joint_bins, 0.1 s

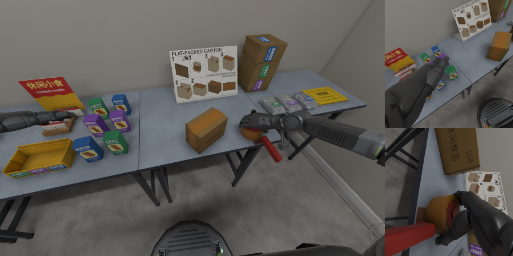R joints 71 71 -90 94 90 -25 -56, 530 -372 836, 45 -23 -86, 45 90 -1, 96, tips 15 -12 122, 21 114 118, 4 107 125, -13 106 122, -28 103 103. L joints 90 98 -67 129 103 -69 37, 333 320 1074, -11 -35 -93, -99 7 10, 30, tips 55 -104 74, 27 -143 97, 4 -154 102, -18 -145 97, -40 -123 85. Torso joints 286. Base. Head -6 46. Camera 93 -9 1374, 66 -7 -75, -11 -99 0

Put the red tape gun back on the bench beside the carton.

128 128 128 128 128 128 128 228 128 128 128 128 128 128 128 127 128 128 128 128 128 128 128 128 128 128 128 128 128 128 78 128 128 128 128 128 128 128 128 128 128 128 128 128 128 128 128 128 128 128 128 128
